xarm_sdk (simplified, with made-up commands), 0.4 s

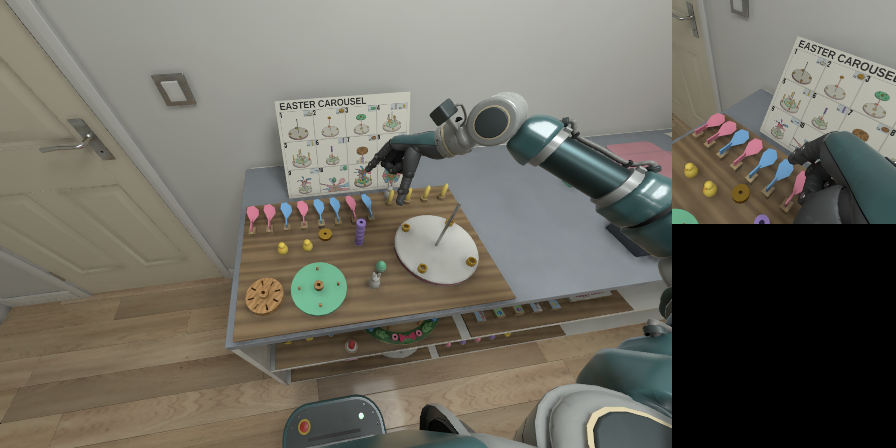R 508 -178 255, -17 46 -87, 95 32 -2, 72, tips 15 -12 123, 15 106 124, 6 44 74, -10 40 67, -22 39 60. Base. Camera 128 -17 618, 61 -9 -79, -15 -99 0
arm.set_servo_cartesian([507.6, -177.8, 254.8, -178.6, -29.4, 108.1])
arm.set_gripper_position(637)
arm.move_thumb(15.1, -12.3, 123.0)
arm.move_index(15.3, 105.6, 123.8)
arm.move_middle(6.4, 43.8, 74.2)
arm.move_ring(-9.7, 39.9, 66.5)
arm.move_little(-21.6, 39.2, 59.9)
base.move(0.0, 0.0, 0.0)

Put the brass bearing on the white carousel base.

arm.set_servo_cartesian([515.0, -148.7, 260.1, -179.9, -27.0, 114.3])
arm.set_gripper_position(636)
arm.move_thumb(14.9, -12.0, 123.1)
arm.move_index(15.4, 105.7, 124.1)
arm.move_middle(6.4, 43.7, 74.9)
arm.move_little(-21.5, 39.3, 59.8)
base.move(-0.1, -0.1, 0.0)
